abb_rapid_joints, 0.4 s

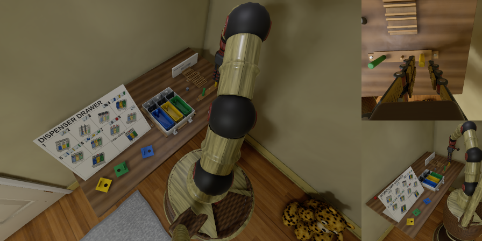R joints 53 28 25 77 0 50 -54, 425 -523 97, 0 1 -100, 1 -100 -1, 28. Torso joints 203. Base. Camera 26 141 858, 36 -32 -87, -66 -75 0
MoveAbsJ [53.1,28.2,25.1,76.7,0.2,50.3,-53.9], vmax, fine, tool0;
g_MoveTo 27.9;
Set_torso [203.1];
Set_base [0.0,0.0,0.0];

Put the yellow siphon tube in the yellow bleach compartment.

MoveAbsJ [53.2,28.9,25.6,76.7,0.2,49.2,-53.9], vmax, fine, tool0;
g_MoveTo 0.0;
Set_base [0.1,0.1,0.0];
